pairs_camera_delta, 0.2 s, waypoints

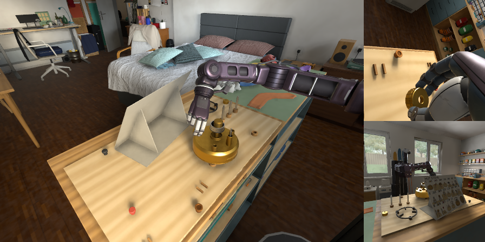R 54 30 614, -21 79 58, -12 57 -81, 23, tips 13 22 104, 20 57 105, 5 57 105, -8 35 48, -18 34 44. Base. Camera 573, -1 -82 -58

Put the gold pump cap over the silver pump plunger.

position x=+55 y=-25 z=+11 rotation rx=+0.2 ry=-9.4 rz=-7.4 grip=-15 thumb thumb_x=+1 thumb_y=+15 thumb_z=-4 index index_x=-1 index_y=-8 index_z=-2 middle middle_x=+0 middle_y=-7 middle_z=-2 ring ring_x=+0 ring_y=+0 ring_z=+0 little little_x=+0 little_y=+0 little_z=+0 | base forward=+0 left=+0 turn_left=+0.0
